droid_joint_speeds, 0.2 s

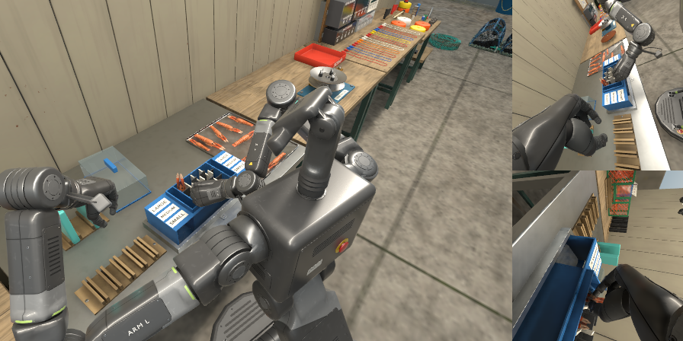R joints 106 3 -115 131 21 -76 50, 354 94 988, 78 -10 -61, 13 99 0, 2, tips 16 35 125, 16 59 126, 7 44 68, -10 41 61, -22 40 55. L joints -4 80 56 118 119 -103 -14, 261 380 1181, 0 0 -100, -64 77 0, 10, tips 15 -29 124, 16 -65 126, 6 -43 74, -10 -40 66, -21 -40 59. Torso joints 310. Base. Camera -263 421 1753, 54 -50 -68, -63 -78 7

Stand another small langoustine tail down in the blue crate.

[-0.03, 0.05, -0.03, 0.00, -0.09, 0.07, 0.00, 1.00, 0.000, 0.000, 0.000, 0.000, 0.000, 0.000, 0.000, 0.000, 0.000, 0.000, 0.000, 0.000, 0.000, 0.000, 0.000, 0.00, 0.00, 0.00, 0.00, 0.00, 0.00, 0.00, 0.89, 0.000, 0.000, 0.000, 0.000, 0.000, 0.000, 0.000, 0.000, 0.000, 0.000, 0.000, 0.000, 0.000, 0.000, 0.000, 0.000, 0.000, 0.000, 0.00]
